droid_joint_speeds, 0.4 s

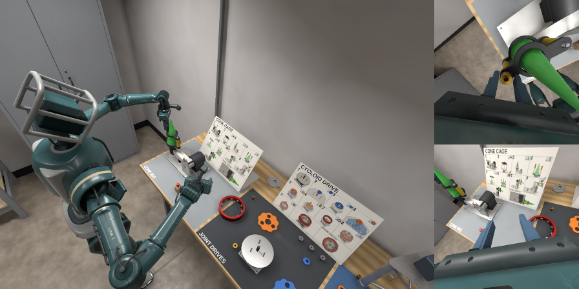R joints 102 102 -96 122 -73 43 -20, 434 -353 299, 67 46 -58, 56 -83 0, 53. L joints 88 28 -78 75 -94 101 2, 550 160 241, -1 1 -100, -70 -71 0, 31. Torso joints 484. Base. Camera 34 -837 1088, 52 53 -67, 75 -66 5

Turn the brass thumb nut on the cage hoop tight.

[0.00, 0.00, 0.00, 0.00, 0.00, 0.00, 0.00, 0.52, 0.02, 0.00, -0.02, -0.01, 0.03, -0.01, -1.29, 0.85, 0.000, 0.000, 0.000, 0.000]
